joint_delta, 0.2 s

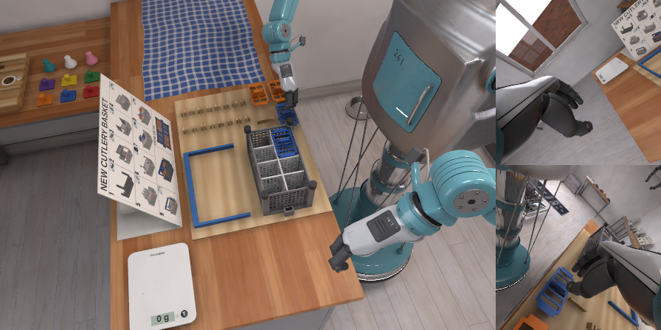R joints 71 69 -103 114 102 -37 -54, 328 -233 101, 0 0 -100, 13 99 0, 22, tips 16 29 124, 22 66 125, 4 65 125. L joints 87 73 -63 105 76 -80 30, 479 390 393, 0 0 -100, -100 1 0, 40, tips 15 -19 124, 21 -74 125, 4 -74 125. Torso joints 496. Base. Camera 706 564 1027, -15 -54 -83, -94 34 -5

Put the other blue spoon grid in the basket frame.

R471490497475502526475501t500500500i500500500m500500500 L500500500501500500500499t500500500i500500500m500500500 B500500500
